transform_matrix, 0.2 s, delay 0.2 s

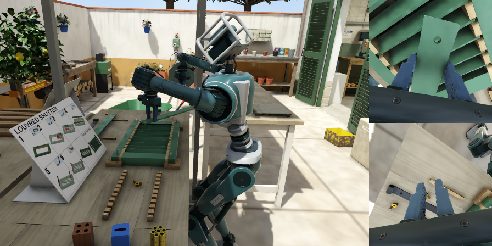R 376 -379 187, 0 0 -100, -87 50 0, 16. L 411 54 113, -1 -2 -100, 88 -47 0, 44. Base. Camera -117 1287 569, 25 -91 -34, -96 -28 3
right matrix: -0.501 -0.865 -0.001 0.376 -0.865 0.501 0.002 -0.379 -0.001 0.002 -1.000 0.187; gripper: 0.016
left matrix: 0.471 0.882 -0.010 0.411 0.882 -0.471 -0.020 0.054 -0.023 0.001 -1.000 0.113; gripper: 0.044
base: 0.000 0.000 0.000

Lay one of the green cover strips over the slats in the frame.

right matrix: -0.501 -0.865 -0.001 0.377 -0.865 0.501 0.002 -0.379 -0.001 0.002 -1.000 0.187
left matrix: 0.494 0.870 -0.017 0.403 0.869 -0.494 -0.026 0.050 -0.031 -0.001 -1.000 0.114; gripper: 0.034
